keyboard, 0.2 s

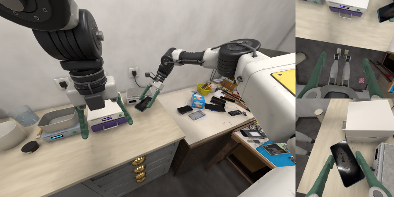R -17 419 502, -52 77 -37, -58 0 81, 76. L -127 270 199, 0 100 0, 93 0 37, 124. Head -22 38. Camera 549, 0 62 79, 100 0 0

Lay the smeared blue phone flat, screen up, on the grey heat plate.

R> a7 r1 w34 e9 x9
